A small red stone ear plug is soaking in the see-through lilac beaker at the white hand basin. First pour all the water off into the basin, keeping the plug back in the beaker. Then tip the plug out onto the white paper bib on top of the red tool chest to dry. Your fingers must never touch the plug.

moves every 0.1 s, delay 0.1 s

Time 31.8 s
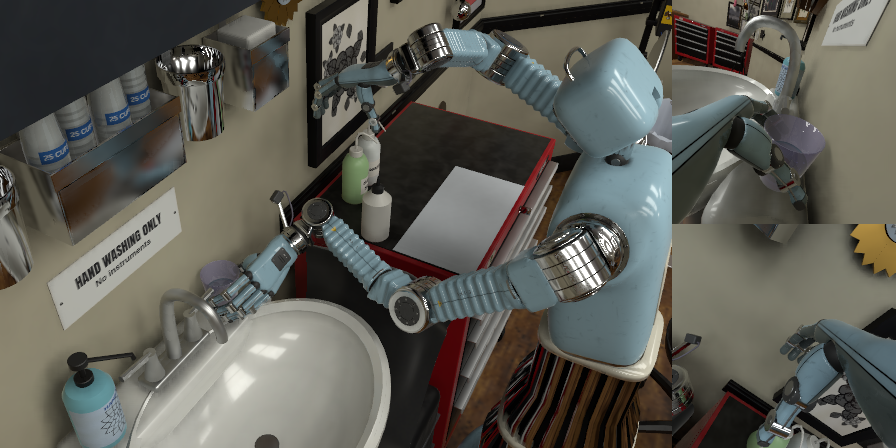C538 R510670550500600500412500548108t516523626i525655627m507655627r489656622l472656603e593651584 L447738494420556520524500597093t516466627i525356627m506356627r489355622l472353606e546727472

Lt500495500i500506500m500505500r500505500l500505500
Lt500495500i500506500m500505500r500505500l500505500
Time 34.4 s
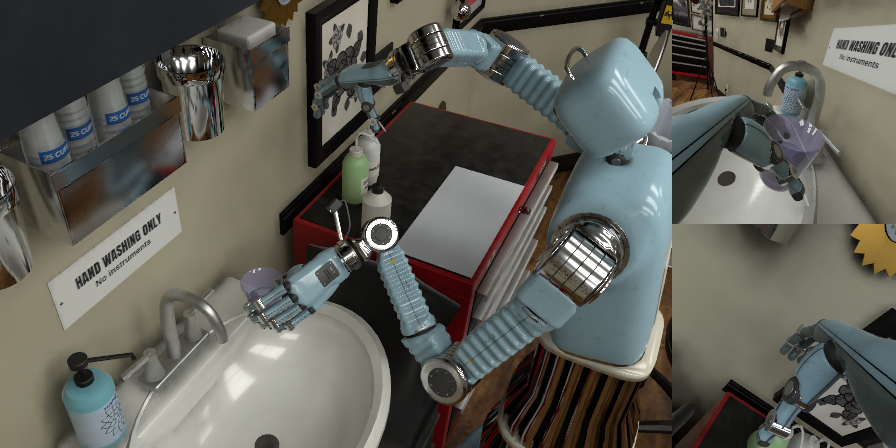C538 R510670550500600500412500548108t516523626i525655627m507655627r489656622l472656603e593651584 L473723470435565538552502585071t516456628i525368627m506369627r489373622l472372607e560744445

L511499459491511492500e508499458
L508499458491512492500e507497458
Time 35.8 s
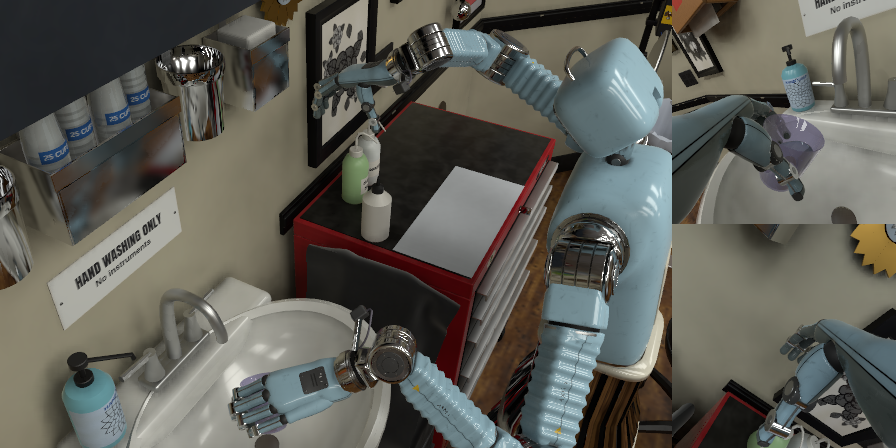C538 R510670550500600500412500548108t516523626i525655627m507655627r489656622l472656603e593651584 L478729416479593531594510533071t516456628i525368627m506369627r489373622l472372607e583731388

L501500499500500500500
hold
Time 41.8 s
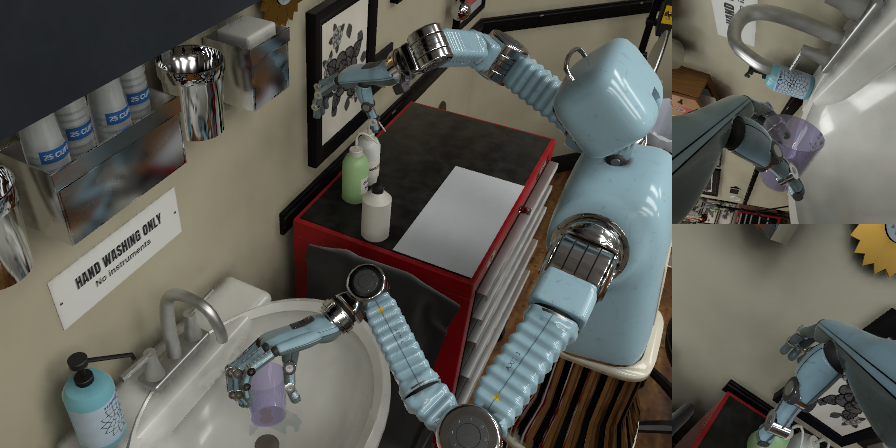C538 R510670550500600500412500548108t516523626i525655627m507655627r489656622l472656603e593651584 L477728420496582443597518519071t516456628i525368627m506369627r489373622l472372607e555714390

hold
hold
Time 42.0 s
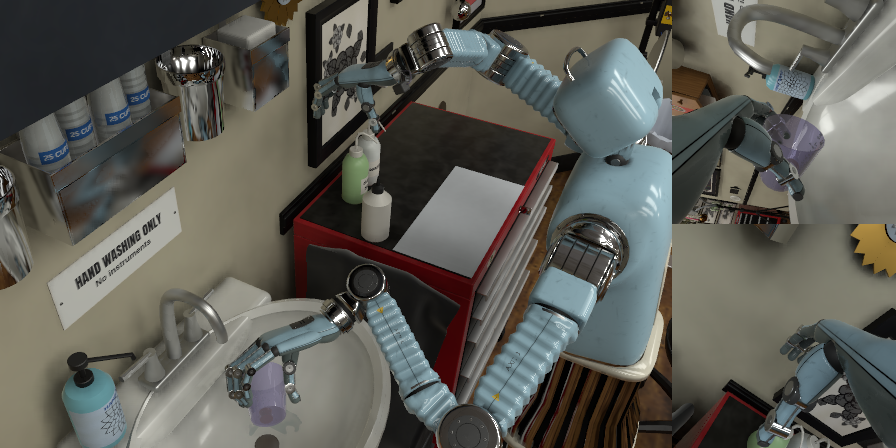C538 R510670550500600500412500548108t516523626i525655627m507655627r489656622l472656603e593651584 L477728420496582443597518519071t516456628i525368627m506369627r489373622l472372607e555714390

hold
hold
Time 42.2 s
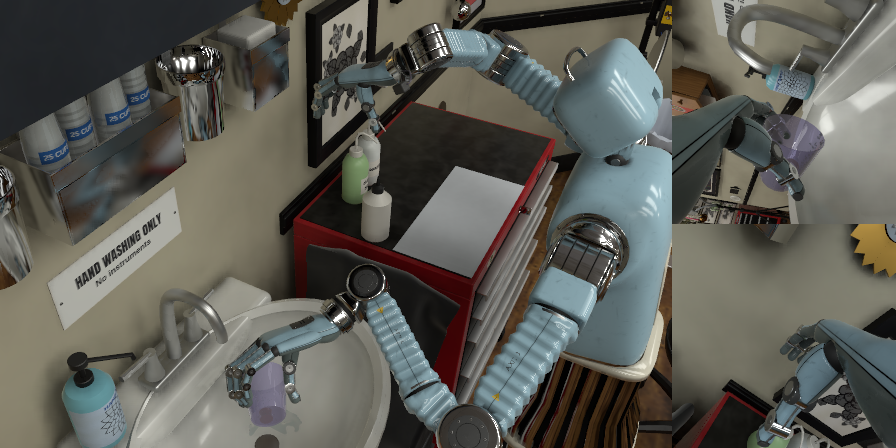C538 R510670550500600500412500548108t516523626i525655627m507655627r489656622l472656603e593651584 L477728420496582443597518519071t516456628i525368627m506369627r489373622l472372607e555714390

hold
hold
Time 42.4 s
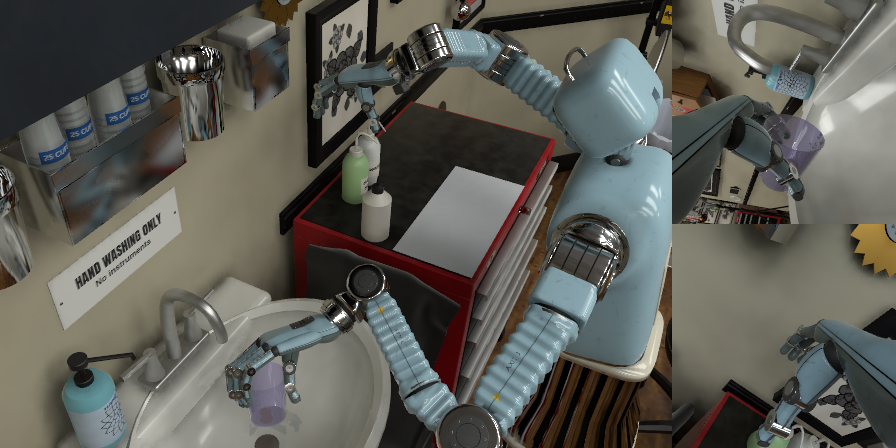C538 R510670550500600500412500548108t516523626i525655627m507655627r489656622l472656603e593651584 L477728420496582443597518519071t516456628i525368627m506369627r489373622l472372607e555714390

hold
hold
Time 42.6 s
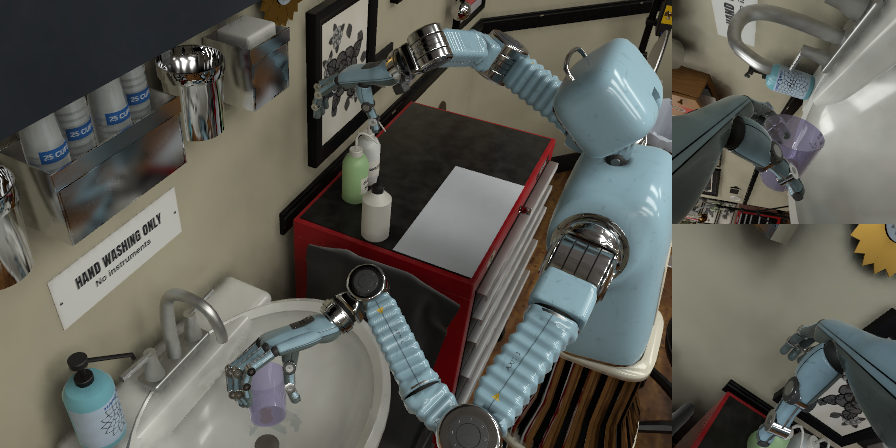C538 R510670550500600500412500548108t516523626i525655627m507655627r489656622l472656603e593651584 L477728420496582443597518519071t516456628i525368627m506369627r489373622l472372607e555714390

hold
hold
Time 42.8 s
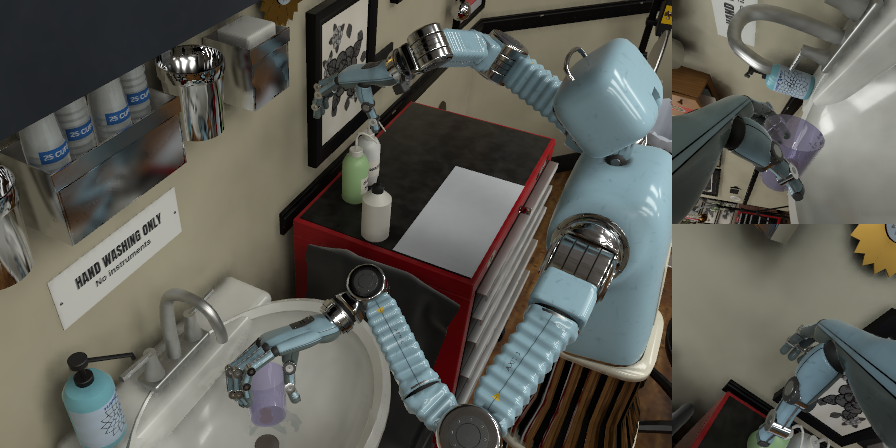C538 R510670550500600500412500548108t516523626i525655627m507655627r489656622l472656603e593651584 L477728420496582443597518519071t516456628i525368627m506369627r489373622l472372607e555714390

L501499501501501500500
L502498502502502500500
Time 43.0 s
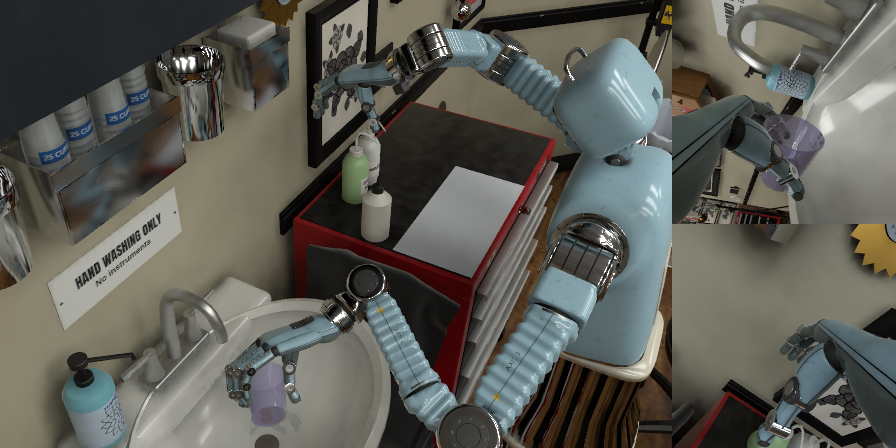C538 R510670550500600500412500548108t516523626i525655627m507655627r489656622l472656603e593651584 L477728420496582444597518518071t516456628i525368627m506369627r489373622l472372607e555714390

L503497503504505500500
L503496504507507501500
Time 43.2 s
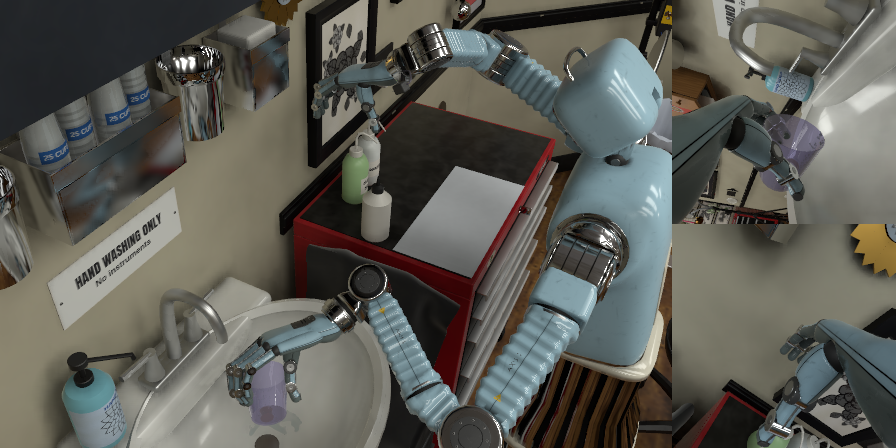C538 R510670550500600500412500548108t516523626i525655627m507655627r489656622l472656603e593651584 L478728420494584446597517516071t516456628i525368627m506369627r489373622l472372607e556714389

L505495505509510501500
L506495506511513501500
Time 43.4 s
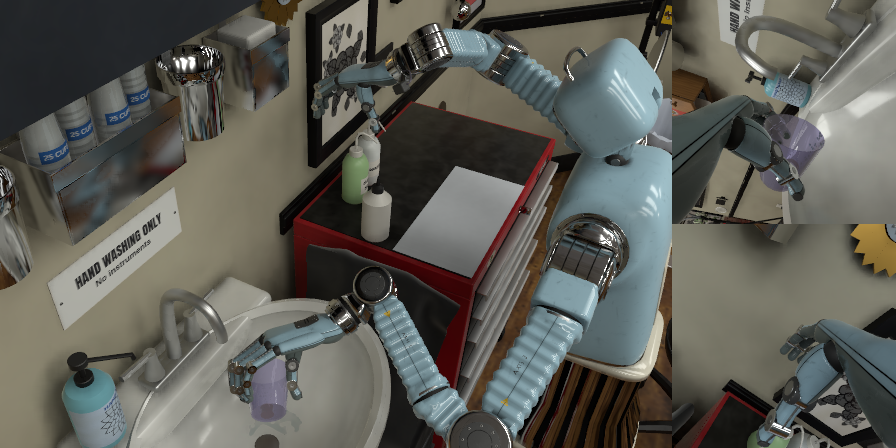C538 R510670550500600500412500548108t516523626i525655627m507655627r489656622l472656603e593651584 L478727422491587451598517511071t516456628i525368627m506369627r489373622l472372607e558714387

L506495507512513500500
L506495508512513500500
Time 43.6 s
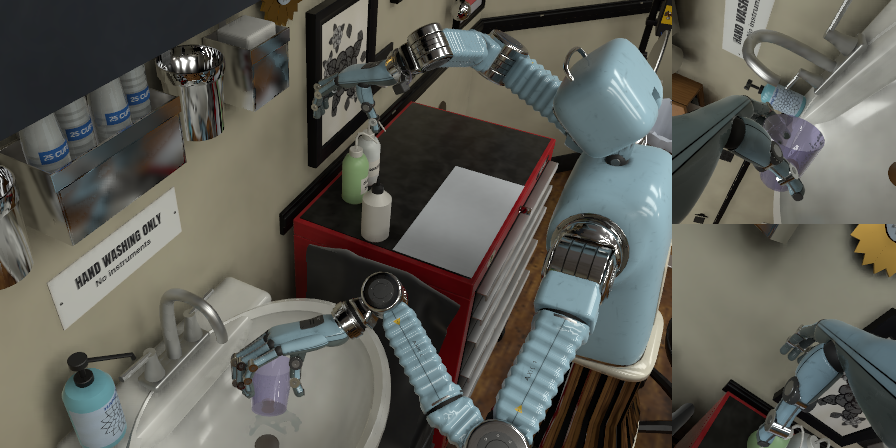C538 R510670550500600500412500548108t516523626i525655627m507655627r489656622l472656603e593651584 L479726423486591460599516502071t516456628i525368627m506369627r489373622l472372607e563714384

L506495510511514499500
L506496511511514499500
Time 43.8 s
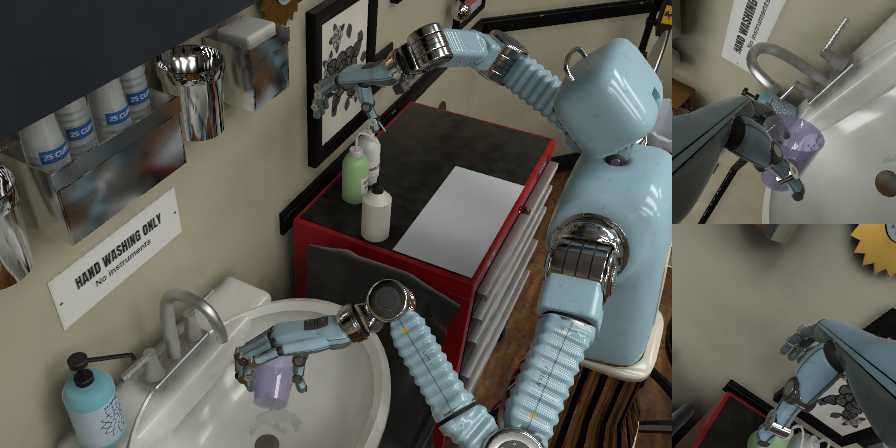C538 R510670550500600500412500548108t516523626i525655627m507655627r489656622l472656603e593651584 L480725426483594470598516493071t516456628i525368627m506369627r489373622l472372607e568715381

L506496513512514498500
L507497515511514497500
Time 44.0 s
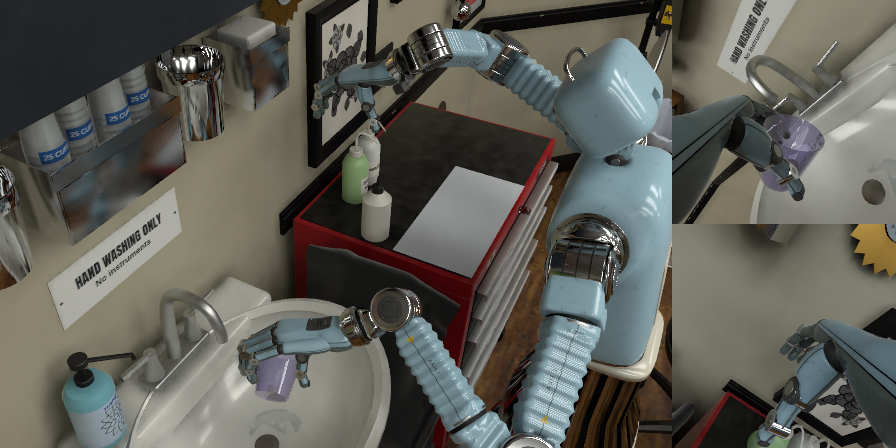C538 R510670550500600500412500548108t516523626i525655627m507655627r489656622l472656603e593651584 L482725429481596480597516484071t516456628i525368627m506369627r489373622l472372607e572715379

L507497517510514497500
L507498519510515497500e507496495
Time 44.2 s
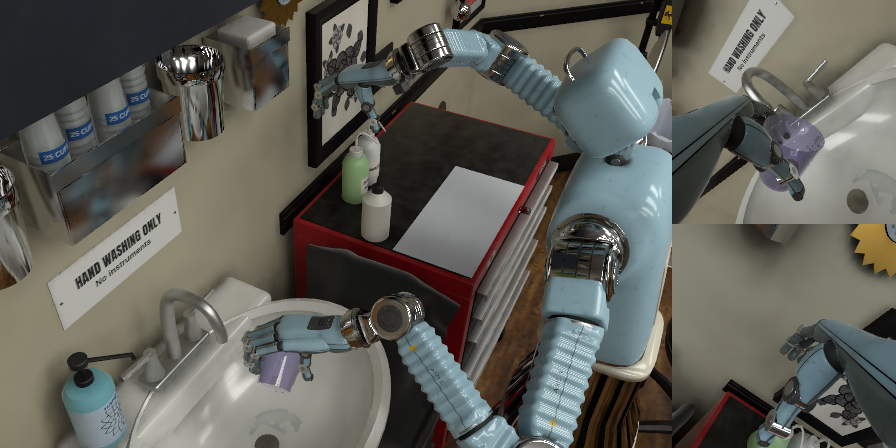C538 R510670550500600500412500548108t516523626i525655627m507655627r489656622l472656603e593651584 L483724433482598490596515474071t516456628i525368627m506369627r489373622l472372607e575715378

L508498522508515497500
L509498524507516497500
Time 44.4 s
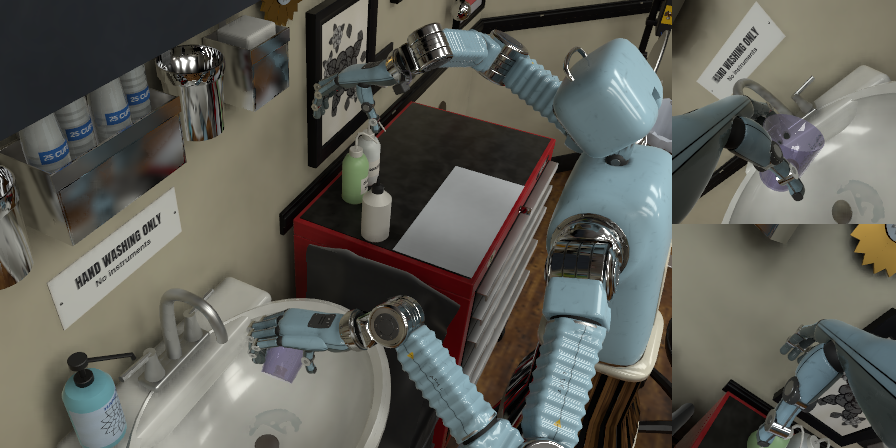C538 R510670550500600500412500548108t516523626i525655627m507655627r489656622l472656603e593651584 L485724438484599499592515464071t516456628i525368627m506369627r489373622l472372607e577714377

L510499527506517497500
L512499529504517497500
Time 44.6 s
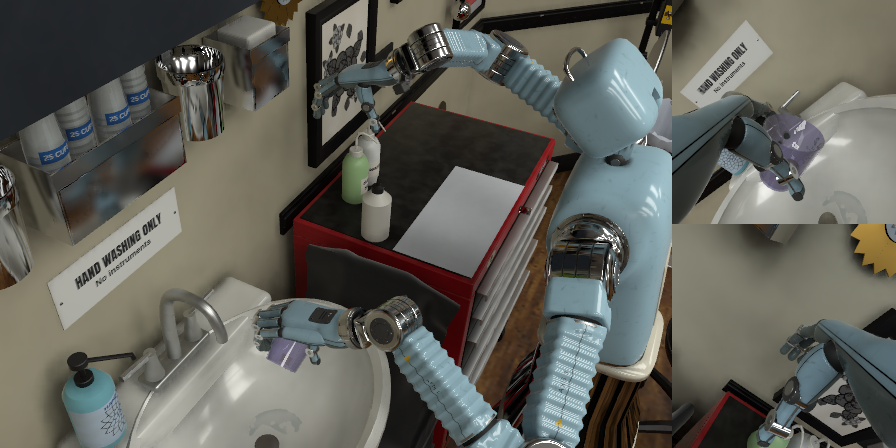C538 R510670550500600500412500548108t516523626i525655627m507655627r489656622l472656603e593651584 L487723444487599506587514454071t516456628i525368627m506369627r489373622l472372607e577713376

L514499532503517498500
L515500533502518498500
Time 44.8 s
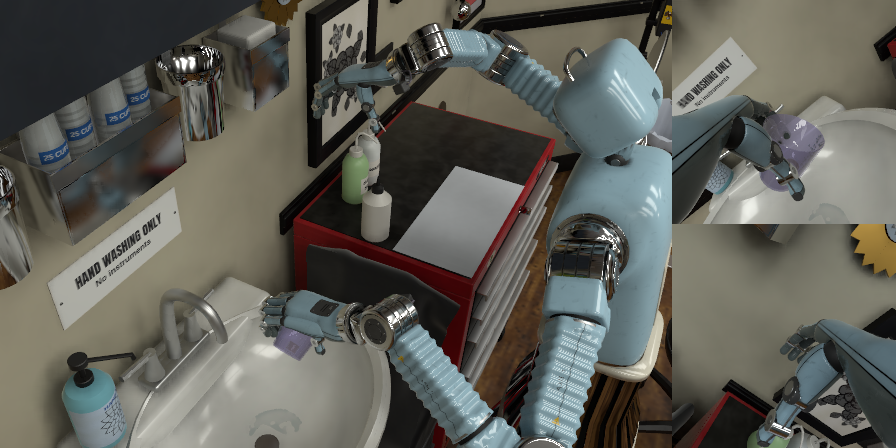C538 R510670550500600500412500548108t516523626i525655627m507655627r489656622l472656603e593651584 L490723451490599510581514443071t516456628i525368627m506369627r489373622l472372607e575712376

L517500534501518499500
L519500534501518499500
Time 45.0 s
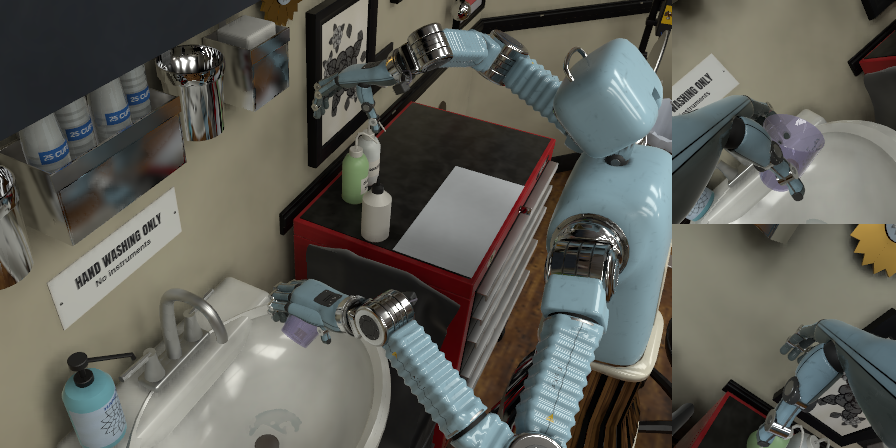C538 R510670550500600500412500548108t516523626i525655627m507655627r489656622l472656603e593651584 L493723458492599512572514432071t516456628i525368627m506369627r489373622l472372607e573711377

L521500535500518500500
L523500536500519500500
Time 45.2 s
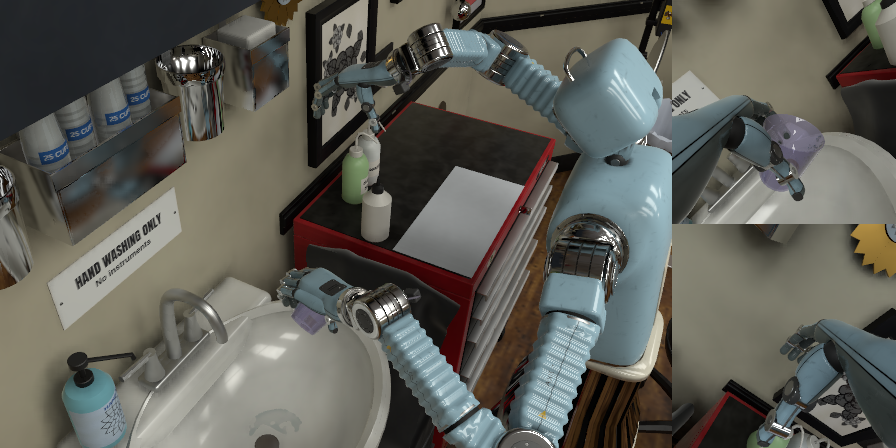C538 R510670550500600500412500548108t516523626i525655627m507655627r489656622l472656603e593651584 L498723466494599513562514423071t516456628i525368627m506369627r489373622l472372607e570710378

L526500536500519500500
L528501535500518500500
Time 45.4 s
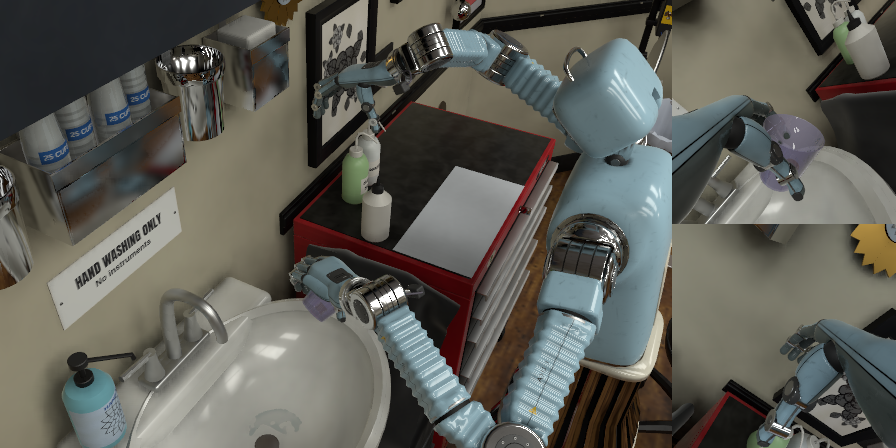C538 R510670550500600500412500548108t516523626i525655627m507655627r489656622l472656603e593651584 L503723474496599514550514415071t516456628i525368627m506369627r489373622l472372607e566709379

L531501535500518499500
L533500535500518499500e482506516
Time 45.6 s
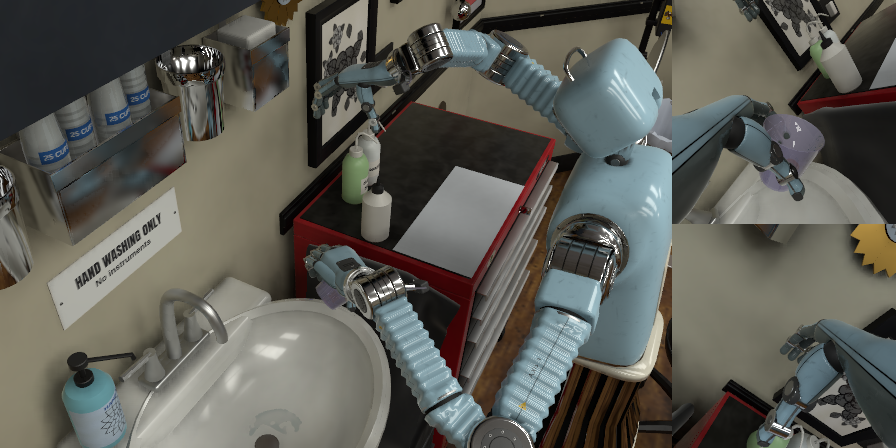C538 R510670550500600500412500548108t516523626i525655627m507655627r489656622l472656603e593651584 L510723482498599514538514409071t516456628i525368627m506369627r489373622l472372607e562709381

L535500535500518500500
L537500535501518500500
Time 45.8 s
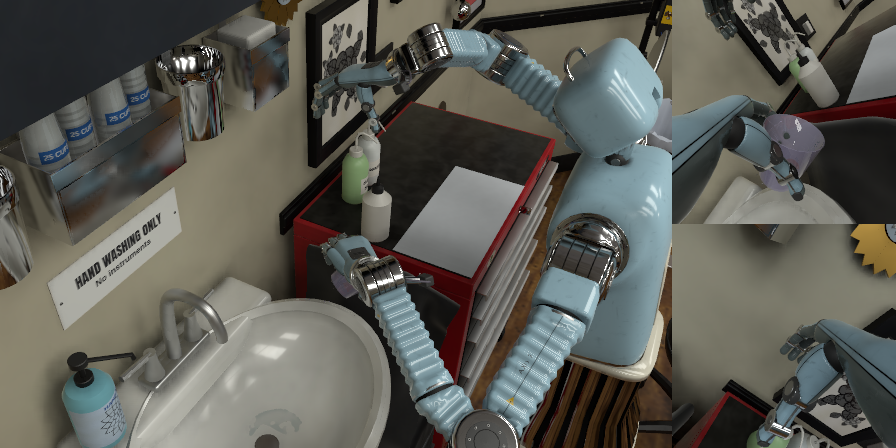C538 R510670550500600500412500548108t516523626i525655627m507655627r489656622l472656603e593651584 L517723490500599514525514404071t516456628i525368627m506369627r489373622l472372607e558710385

L539500534500518500500
L540500533500517500500
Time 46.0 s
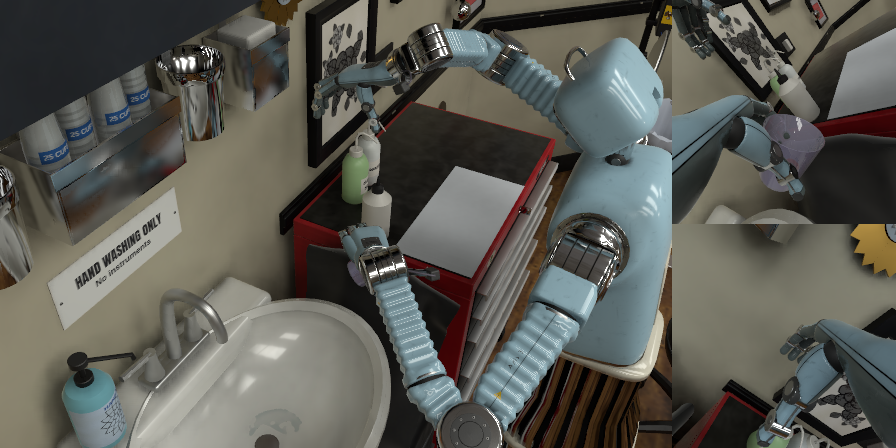C538 R510670550500600500412500548108t516523626i525655627m507655627r489656622l472656603e593651584 L525723497502599514512514402071t516456628i525368627m506369627r489373622l472372607e554711389

L540500533500516500500
L540500534500515500500
